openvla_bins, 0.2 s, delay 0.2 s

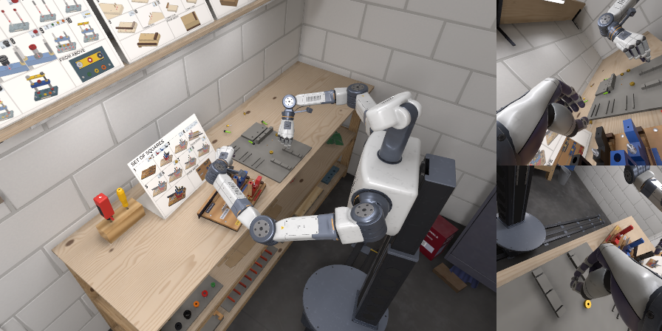R 203 -99 1775, 1 71 70, -14 69 -70, 0, tips 15 35 125, 16 56 125, 7 45 64, -10 42 57, -22 42 52. L -75 -30 1593, 11 19 98, -16 97 -17, 18, tips 15 -31 124, 21 -64 125, 4 -63 125, -12 -64 122, -27 -66 110. Base. Camera 1253, -1 -72 -70

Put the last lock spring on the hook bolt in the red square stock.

110 143 106 128 158 157 0 128 128 128 128 128 128 128 128 128 128 128 128 128 128 128 128 128 128 128 128 128 49 128 128 128 128 128 128 128 128 128 128 128 128 128 128 128 128 128 128
